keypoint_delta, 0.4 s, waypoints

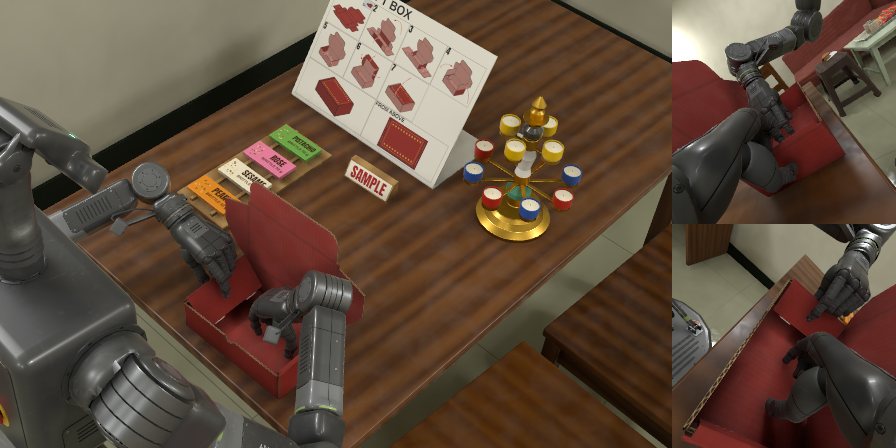R -44 1449 1111, 2 100 -1, -74 2 67, 38, tips 16 10 124, 15 84 126, 7 44 74, -10 41 66, -22 39 60. L -149 1416 1199, 32 91 -27, -67 42 61, 15, tips 16 -26 123, 15 -70 125, 7 -44 67, -10 -40 63, -21 -39 57. Base. Camera 1468, 3 72 69, 100 -5 0

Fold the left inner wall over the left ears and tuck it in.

R496512502510497488500502496t500500500i500514499m500500500r500500500l500500500 L511500492480505515472518523t500496500i501506499m500500504r500500500l501500500 B500500500
